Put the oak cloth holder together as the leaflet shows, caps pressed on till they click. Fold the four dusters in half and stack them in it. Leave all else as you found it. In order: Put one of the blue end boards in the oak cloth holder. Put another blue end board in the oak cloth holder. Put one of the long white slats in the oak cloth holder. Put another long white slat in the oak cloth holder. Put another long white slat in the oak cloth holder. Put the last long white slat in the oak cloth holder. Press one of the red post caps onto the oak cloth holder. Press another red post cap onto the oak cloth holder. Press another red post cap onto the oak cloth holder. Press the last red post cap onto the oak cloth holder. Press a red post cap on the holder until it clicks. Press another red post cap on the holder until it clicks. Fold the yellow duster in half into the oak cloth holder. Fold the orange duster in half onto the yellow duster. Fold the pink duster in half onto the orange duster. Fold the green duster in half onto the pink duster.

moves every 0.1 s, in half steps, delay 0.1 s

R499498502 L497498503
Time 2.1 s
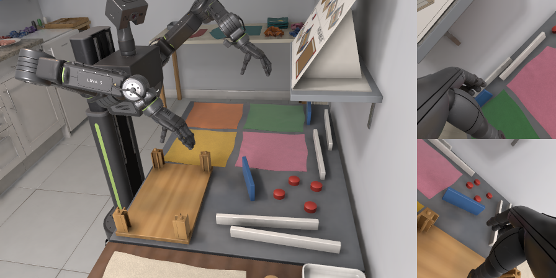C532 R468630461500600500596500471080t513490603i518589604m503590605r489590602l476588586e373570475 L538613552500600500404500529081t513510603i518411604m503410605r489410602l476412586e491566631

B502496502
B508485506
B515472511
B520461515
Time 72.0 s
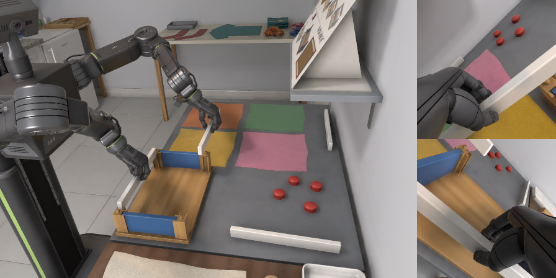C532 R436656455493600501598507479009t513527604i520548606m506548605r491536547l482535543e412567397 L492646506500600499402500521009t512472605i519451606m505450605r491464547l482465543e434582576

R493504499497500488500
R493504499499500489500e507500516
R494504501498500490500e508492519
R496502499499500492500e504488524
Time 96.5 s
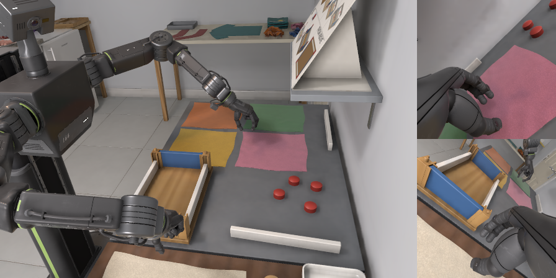C532 R466646380500600500526500597033t512516604i520562606m506562605r491534555l482532550e393591364 L526656521513599497404514523030t512482605i520439606m505440605r491467555l482467549e450589578

B550526500
B552528500
B554529500
B555529500
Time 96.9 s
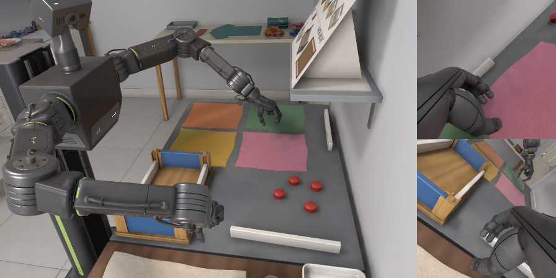C532 R492646387500600500526500597033t512516604i520562606m506562605r491534555l482532550e416591370 L552656529513599497404514523030t512482605i520439606m505440605r491467555l482467549e473588585

B554528500
B551527500
B547525500
B542523500
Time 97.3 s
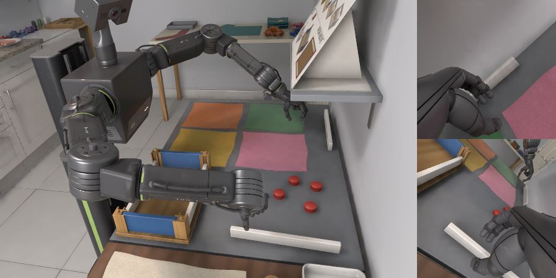C532 R518646395500600500526500597033t512516604i520562606m506562605r491534555l482532550e441591378 L578656536513599497404514523030t512482605i520439606m505440605r491467555l482467549e499588593

B536520500
B530516500
B522511500
B514507500
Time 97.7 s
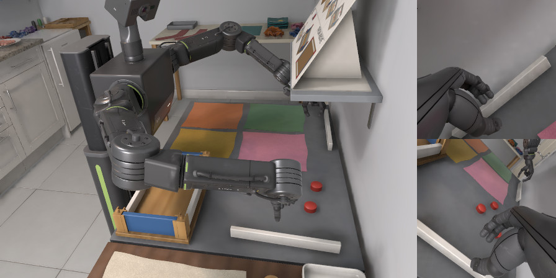C532 R534646400500600500526500597033t512516604i520562606m506562605r491534555l482532550e459591383 L595656541513599497404514523030t512482605i520439606m505440605r491467555l482467549e516588598

R494498498
hold
hold
hold
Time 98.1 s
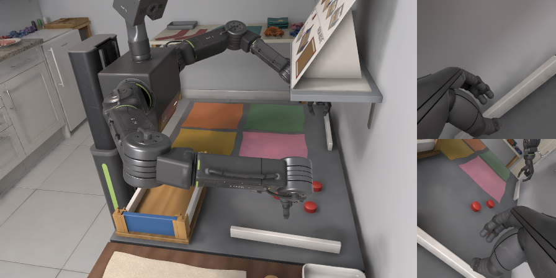C532 R539646401500600500526500597033t512516604i520562606m506562605r491534555l482532550e463591384 L600656543513599497404514523030t512482605i520439606m505440605r491467555l482467549e520588599

hold
hold
hold
hold
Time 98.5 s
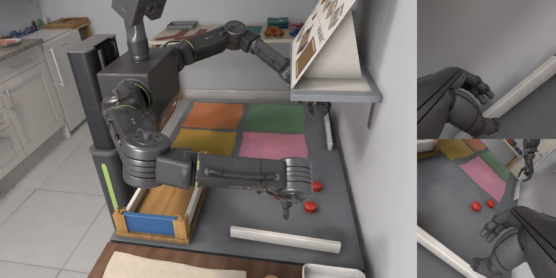C532 R539646401500600500526500597033t512516604i520562606m506562605r491534555l482532550e463591384 L600656542513599497404514523030t512482605i520439606m505440605r491467555l482467549e520588599

hold
hold
hold
R499508502 L504504501
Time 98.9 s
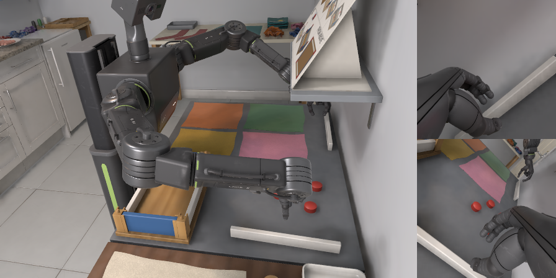C532 R539646401500600500526500597033t512516604i520562606m506562605r491534555l482532550e463591384 L600656542513599497404514523030t512482605i520439606m505440605r491467555l482467549e520588599

R496520502 L511510499
R496536502 L520520498
R497548500 L528526497
R499554502 L532528498
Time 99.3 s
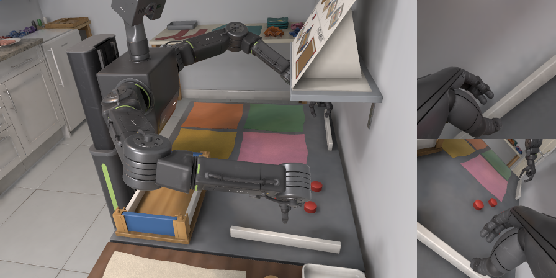C532 R539651401500600500526500597033t512516604i520562606m506562605r491534555l482532550e463592384 L602658542513599497404514523030t512482605i520439606m505440605r491467555l482467549e522590597

R497556503 L532530498
R497554503 L528530497
R496554502 L522530498
R496548502e513514506 L514528498
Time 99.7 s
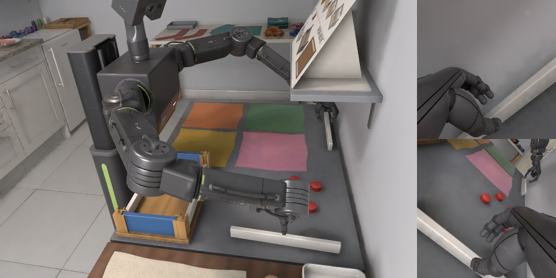C532 R539660401500600500526500597033t512516604i520562606m506562605r491534555l482532550e465596384 L608663542513599497404513523030t512482605i520439606m505440605r491467555l482467549e525593592

R497540503 L508526499
R499532502 L503524500
R499530502 L502524501
R497526500 L499522502
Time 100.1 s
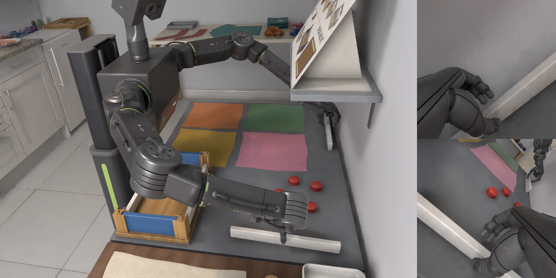C532 R539669401500600500526500597033t512516604i520562606m506562605r491534555l482532550e467599385 L610669541513599497404514523030t512482605i520439606m505440605r491467555l482467549e526597589

R499522502 L499518502
R499516502 L499512502
R499510502 L497510500
hold
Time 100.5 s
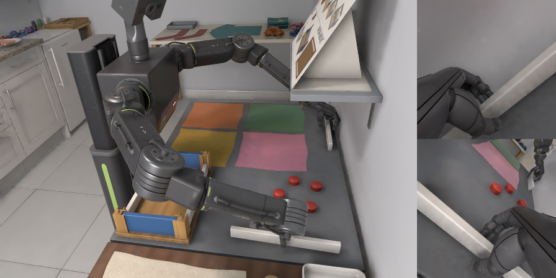C532 R539673401500600500526500597033t512516604i520562606m506562605r491534555l482532550e468601386 L611673541513599497404514523030t512482605i520439606m505440605r491467555l482467549e527599588

hold
hold
Rt500503500i500495500m500497500 Lt500496500i500505500m500503500
Rt500505500i500493500m500495500 Lt500494500i500507500m500505500
Ri500493500m500495500 Li500508500m500505500
